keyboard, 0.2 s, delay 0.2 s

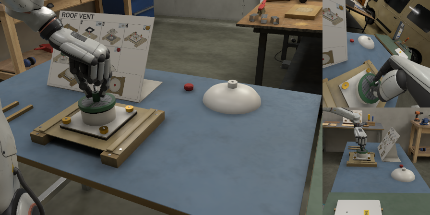R -204 395 855, 2 100 -1, 100 -2 -5, 5, tips 21 48 177, 22 84 178, 10 64 89, -14 61 80, -31 60 72. Base. Camera 526, -2 47 88, 100 4 0

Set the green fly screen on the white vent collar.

> f5 x5 thumb 0 -2 1 index 0 2 0
